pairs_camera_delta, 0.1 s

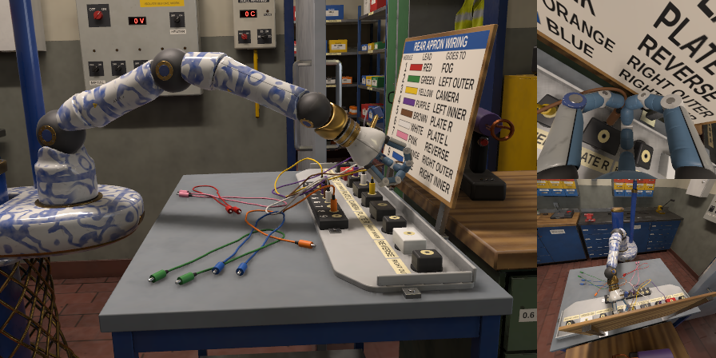R 301 -15 1113, 83 51 23, 14 22 -97, 3, tips 0 -12 133, 5 3 133, -8 5 132. Base. Camera 1203, -3 -97 -22

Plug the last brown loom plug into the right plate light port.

position x=-10 y=+12 z=-2 grip=-3 thumb thumb_x=+0 thumb_y=+3 thumb_z=-1 index index_x=-4 index_y=-3 index_z=-3 middle middle_x=+0 middle_y=-1 middle_z=+0 | base forward=+0 left=+0 turn_left=+0.0
